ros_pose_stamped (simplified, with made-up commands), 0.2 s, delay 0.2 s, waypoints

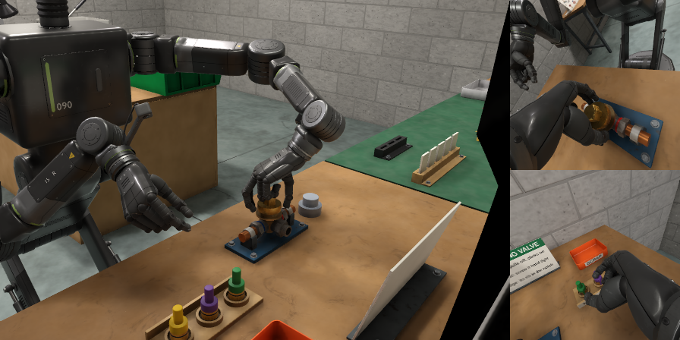R 499 -48 160, 54 54 -64, 71 -71 0, 19, tips 15 23 124, 15 70 125, 6 44 75, -10 40 66, -22 39 59. L 489 203 91, 0 -1 -100, 63 78 -1, 62, tips 15 -8 125, 24 -85 125, 7 -85 126, -10 -40 66, -21 -39 60. Base. Camera 1042 -486 563, -60 69 -40, 75 66 2
right_pose: {position: {x: 0.4992, y: -0.0475, z: 0.1602}, orientation: {x: -0.838, y: -0.347, z: -0.389, w: 0.162}}
right_gripper: {position: 0.0185}
right_thumb: {thumb_x: 0.0152, thumb_y: 0.0234, thumb_z: 0.1239}
right_index: {index_x: 0.0153, index_y: 0.0700, index_z: 0.1249}
right_middle: {middle_x: 0.0062, middle_y: 0.0439, middle_z: 0.0746}
right_ring: {ring_x: -0.0102, ring_y: 0.0399, ring_z: 0.0659}
right_little: {little_x: -0.0216, little_y: 0.0394, little_z: 0.0594}
left_pose: {position: {x: 0.4894, y: 0.2032, z: 0.0912}, orientation: {x: 0.334, y: 0.943, z: -0.004, w: 0.002}}
left_gripper: {position: 0.0623}
left_thumb: {thumb_x: 0.0149, thumb_y: -0.0078, thumb_z: 0.1248}
left_index: {index_x: 0.0239, index_y: -0.0851, index_z: 0.1254}
left_middle: {middle_x: 0.0066, middle_y: -0.0852, middle_z: 0.1258}
left_ring: {ring_x: -0.0099, ring_y: -0.0403, ring_z: 0.0659}
left_little: {little_x: -0.0210, little_y: -0.0393, little_z: 0.0595}
base: {forward: 0.0000, left: 0.0000, turn_left: 0.000}

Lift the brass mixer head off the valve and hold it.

right_pose: {position: {x: 0.4988, y: -0.0485, z: 0.1611}, orientation: {x: -0.835, y: -0.349, z: -0.392, w: 0.163}}
right_gripper: {position: 0.0182}
right_thumb: {thumb_x: 0.0153, thumb_y: 0.0231, thumb_z: 0.1239}
right_index: {index_x: 0.0151, index_y: 0.0700, index_z: 0.1249}
right_middle: {middle_x: 0.0061, middle_y: 0.0432, middle_z: 0.0741}
right_ring: {ring_x: -0.0104, ring_y: 0.0402, ring_z: 0.0666}
right_little: {little_x: -0.0214, little_y: 0.0395, little_z: 0.0593}
left_pose: {position: {x: 0.4889, y: 0.2037, z: 0.0916}, orientation: {x: 0.700, y: 0.714, z: 0.002, w: -0.001}}
left_thumb: {thumb_x: 0.0153, thumb_y: -0.0072, thumb_z: 0.1248}
left_index: {index_x: 0.0238, index_y: -0.0857, index_z: 0.1254}
left_middle: {middle_x: 0.0066, middle_y: -0.0860, middle_z: 0.1258}
left_ring: {ring_x: -0.0100, ring_y: -0.0404, ring_z: 0.0652}
left_little: {little_x: -0.0216, little_y: -0.0392, little_z: 0.0590}
base: {forward: -0.0002, left: -0.0009, turn_left: 0.000}
